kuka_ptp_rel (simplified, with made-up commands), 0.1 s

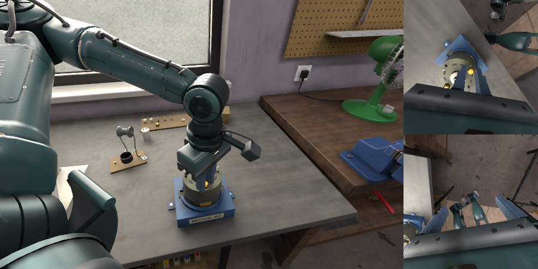R joints 110 65 -85 122 -70 105 -98, 351 -261 233, 1 0 -100, -37 -93 0, 110. L joints 127 50 -122 134 106 -74 157, 319 183 138, 0 0 -100, -99 14 0, 21. Torso joints 381. Base. Camera 101 48 472, 66 44 -61, 55 -83 0

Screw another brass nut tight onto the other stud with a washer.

R: PTP_REL {A1 0.00, A2 0.07, A3 0.00, A4 0.02, A5 0.00, A6 -0.01, A7 -0.05}
L: PTP_REL {A1 0.03, A2 -0.14, A3 0.05, A4 0.03, A5 0.02, A6 -0.05, A7 0.45}
